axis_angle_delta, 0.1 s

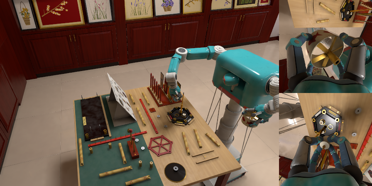R 487 -144 218, -29 5 -95, 54 -82 -20, 20, tips 0 -16 122, 15 0 123, 0 17 123, -18 0 123. L 313 351 376, -1 -49 -87, 69 -64 35, 91, tips 0 53 123, 51 0 123, 0 -51 123, -53 0 123. Base. Camera 1227 866 1178, -31 -74 -59, -92 40 -2

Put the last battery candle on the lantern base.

right position: -0.2 -1.2 -6.0; rotation: 0.11 0.16 0.98 2.0; gripper: 0.5; thumb: 0.1 1.1 -0.5; index: -1.5 0.4 -0.8; middle: 0.6 -1.7 -0.9; ring: 1.4 0.6 -0.6
left position: 0.1 -0.1 0.0; rotation: 0.87 0.23 -0.44 0.1; gripper: 7.7; thumb: 0.0 -1.0 0.0; index: -1.5 -0.3 -0.2; middle: 0.2 1.4 0.0; ring: 1.4 -0.3 0.0
base: 0.0 0.0 0.0
